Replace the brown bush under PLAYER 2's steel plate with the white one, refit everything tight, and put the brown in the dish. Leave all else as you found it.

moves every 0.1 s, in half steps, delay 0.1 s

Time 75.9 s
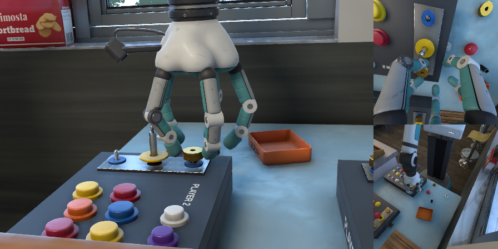C517 R503544378500600500585500552058t500463647i535489646m522530647r478530646l465489646e435405378

R528498470
R538496479
R546498494t500507498
R543498511t500510498
R516498527t500510498
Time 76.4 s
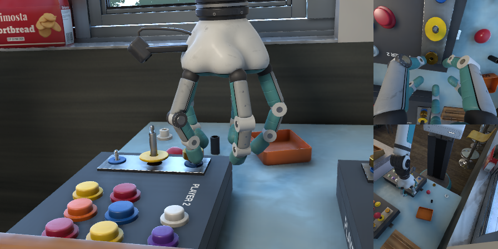C517 R512544373500600500585500552060t500459647i535489646m522530647r478530646l465489646e438410375

R487496533
R468496529t500499500
R461498517
R456500501t500494501
R457500487t500491503
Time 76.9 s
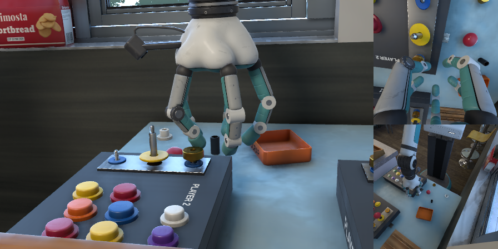C517 R508544380501600500585499553053t500471644i535489646m522530647r478530646l465489646e437408379

R480498472t500490503
R507498463t500492502
R528498468t500496501
R536498479
R542498495500500500500t500503500
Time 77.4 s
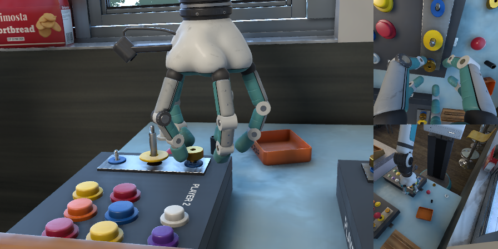C517 R507544373500600500585500552063t500456648i535489646m522530647r478530646l465489646e436407376

R541498509t500507499
R518498525t500509498
R489498535t500509498
R466498533t500505499
R458496521
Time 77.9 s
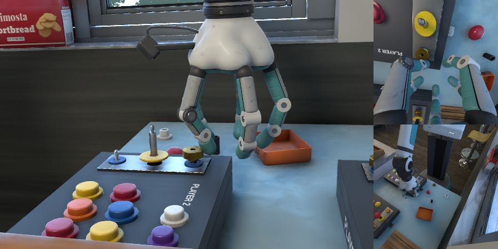C517 R513544376500600500585500553056t500466646i535489646m522530647r478530646l465489646e438410377

R454498502t500497501
R457500487t500493502
R478498472t500491503
R507500463t500490503
R528500468t500493502
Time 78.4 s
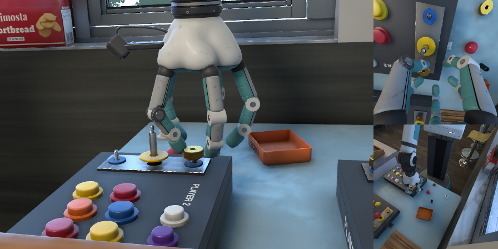C517 R503544376500600500585500552057t500464647i535489646m522530647r478530646l465489646e435405378

R540500479
R544498495t500503499
R539498509t500507498
R516498525t500509498
R489498533t500506498
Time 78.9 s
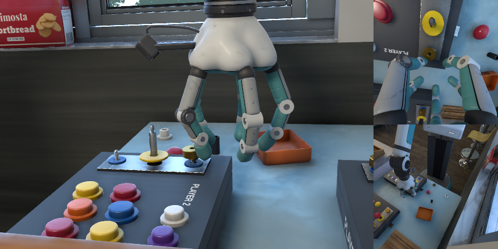C517 R513544374500600500585500552059t500460647i535489646m522530647r478530646l465489646e438411376

R468496529t500502500
R459498519
R454500502t500495502
R455500486500502500500t500492502
R468500470500510500500t500493502
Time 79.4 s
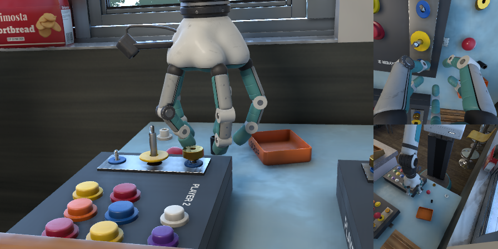C517 R505544379500600500585500552055t500467646i535489646m522530647r478530646l465489646e436406379

R479500464502520500500
R485500463502522500500t500500501
R488498471500518500500t500501499
R493498483t500502499
hold
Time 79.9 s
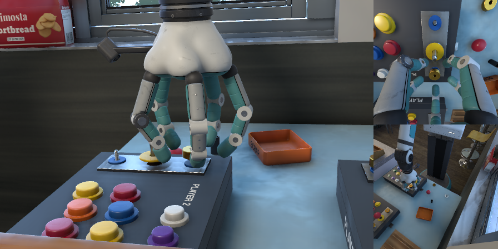C517 R500544371500600500592500538058t500463647i535489646m522530647r478530646l465489646e434404375

hold
hold
Rt500503500i497501500m498497500r502498500l503501500
Rt500504500i496501500m497496500r503496500l504501500
Rt500504500i496501500m497496500l504501500
Rt500504500i496501500m497496500r503496500l504501500
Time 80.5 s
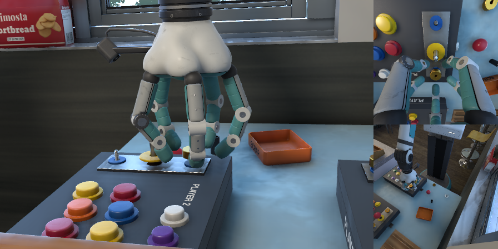C517 R500544371500600500592500539051t500466646i532490646m520527647r480527646l467490646e434404374

Rt500504500i496501500m497496500r503496500l504501500
Rt500504500i496501500m497496500r503496500l504501500
Rt500504500i496501500m497496500r503496500l504501500
Rt500504500i496502500m497496500r503496500l504501500
Rt500504500i496502500m497496500r503496500l504501500
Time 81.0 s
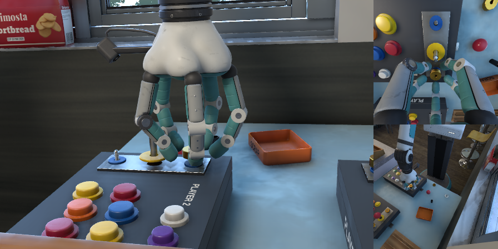C517 R500544371500600500592500539038t500473646i527491646m516522647r484522647l473491646e434404374

Rt500504500i496502500m497496500r503496500l504501500
Rt500504500i495501500m497495500r503496500l504501500
Rt500504500i495501500m497495500r503496500l504502500
Rt500504500i495501500m497495500r503496500l504502500
Rt500504500i495502500m499499499r503496500l505502500
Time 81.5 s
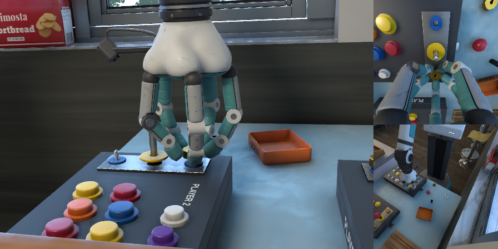C517 R500544371500600500592500539024t500479646i520493647m512516647r488516647l479493647e434404374

Rt500499500i495502500l505501500
Rt500499500i497501500r500500499l501500500
Rt500504498i495501497m495494497r504495496l504501497
Rt500508497i491503494m493490495r507491494l509503495
Rr506491495
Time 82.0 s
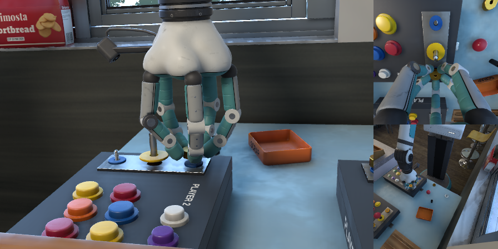C517 R500544371500600500592500539021t500480646i517494647m511515647r490515647l481494646e434404374

hold
R498496498
R498494498
R498492498l508503496
hold
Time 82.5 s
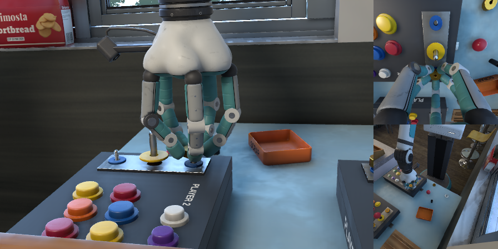C517 R500544371500600500592500539020t500481646i517495646m511515647r490514647l482494646e434403374

hold
hold
R498486498
R498474498
R498468500500498500500i492502496
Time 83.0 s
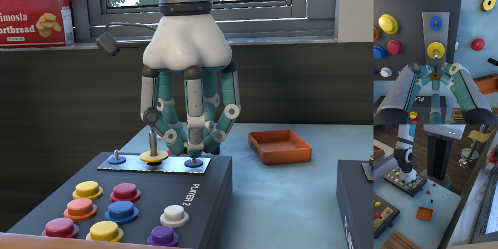C517 R500542371500600500592500539020t500481647i517495646m511514647r490514647l482494646e433403374

R498466504500492500500
R506470520500478500500t500507497m493491495r506492495
R515476539500460500500t500508496i491503495m492490494r507491494l509504495
R523488564500442500500t500509496i490504495m492489493r508490494l510505495
R529504582500430500500t500509495i489504494m492488492r508489493l511505494
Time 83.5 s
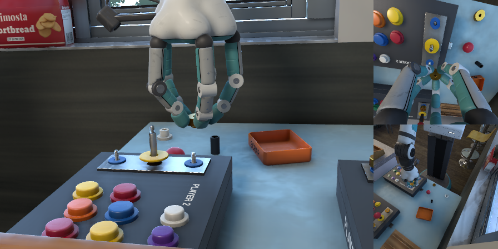C517 R502535377500600500582500557020t500481647i517494646m510514647r490514646l482494646e430399377

R529528584500426500500
R526552574500428500500m491488492
R518572553502440500500
R511580531502454500500
R503568514502472498500
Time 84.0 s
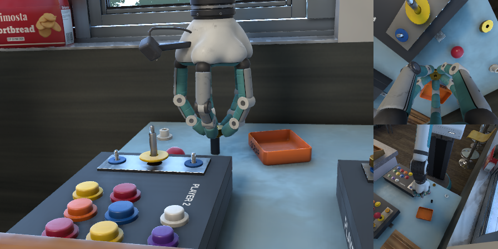C517 R509547396499600500534500594019t500481646i517494646m510514647r490514646l482494646e438410387

R500550504500486498500
R498534498500494498500
R498524498
hold
R498500498i490503495
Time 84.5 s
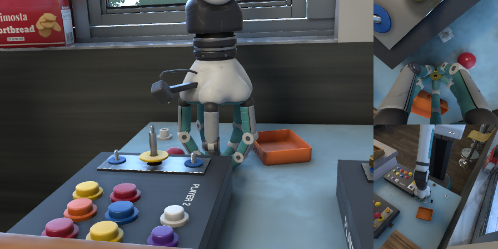C517 R510559397500600500523500597019t500481646i517494646m510514647r490514646l482494646e442419388

hold
hold
Rt500507497i492502496m493491494r506492495l508503496
Rt500502499i497501499m498497499r502497499l503501499
Rt500499500i501500500m500501500r500501500l499500500
hold
